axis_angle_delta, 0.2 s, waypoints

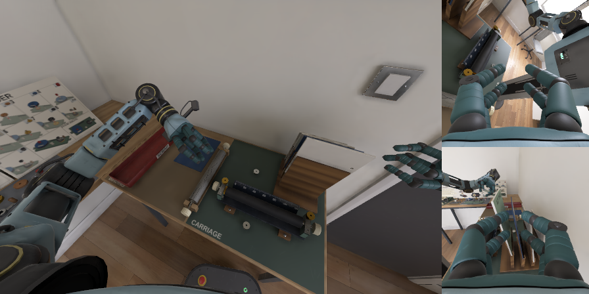R 427 -378 292, 36 93 -7, 93 -36 1, 18, tips 19 -17 131, 19 17 131, -19 17 131, -19 -17 131. L 392 106 261, -47 -77 -42, -70 4 71, 30, tips 19 23 131, 19 -23 131, -19 -23 131, -19 23 131. Base. Camera 130 12 586, 67 11 -74, 16 -99 0

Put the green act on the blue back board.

right position: -1.2 2.0 -0.3; rotation: 0.00 -0.65 0.76 13.2; gripper: 1.8; thumb: 0.0 0.1 0.0; index: 0.0 0.0 0.0; middle: 0.0 0.0 0.0; ring: 0.0 0.0 0.0
left position: 0.1 0.0 0.0; gripper: 3.0; thumb: 0.0 0.1 -0.1; index: 0.0 -0.1 -0.1; middle: 0.0 -0.1 -0.1; ring: 0.0 0.1 -0.1
base: 0.0 0.0 0.0
